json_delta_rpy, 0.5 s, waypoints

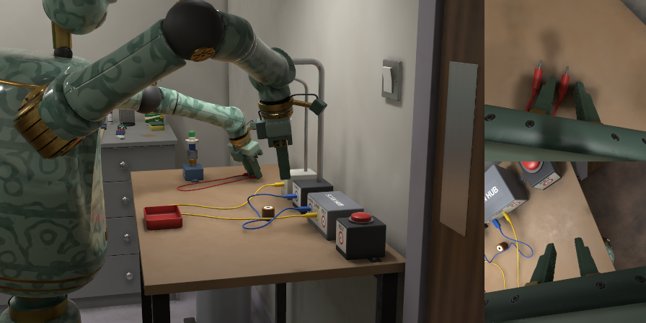R 525 -144 205, 17 13 -98, -24 -95 -17, 30. L 625 589 16, 38 19 -91, 46 -89 0, 29. Base. Camera 191 -1355 503, 19 96 -22, 98 -20 -1

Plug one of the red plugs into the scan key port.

{"right": {"position": {"x": 0.5, "y": -0.5, "z": -0.3}, "rotation": {"roll": 0.8, "pitch": 0.2, "yaw": 0.2}}, "left": {"rotation": {"roll": 0.3, "pitch": 0.4, "yaw": 0.0}, "grip": 0.00}, "base": {"forward": 0.3, "left": 0.1, "turn_left": 0.0}}
